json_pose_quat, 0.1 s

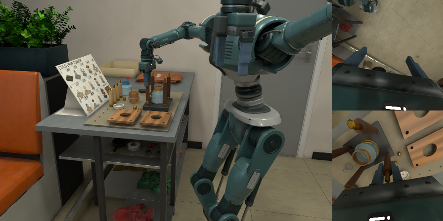R 342 -415 162, -1 0 -100, 62 79 0, 21. L 290 420 413, 0 0 -100, 0 100 0, 110. Base. Camera 603 1025 534, -23 -91 -34, -97 24 2
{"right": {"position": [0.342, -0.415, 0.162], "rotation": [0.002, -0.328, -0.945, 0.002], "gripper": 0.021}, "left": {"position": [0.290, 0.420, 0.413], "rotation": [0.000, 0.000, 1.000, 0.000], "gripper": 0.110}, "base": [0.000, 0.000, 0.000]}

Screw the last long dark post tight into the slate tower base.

{"right": {"position": [0.342, -0.415, 0.157], "gripper": 0.000}}
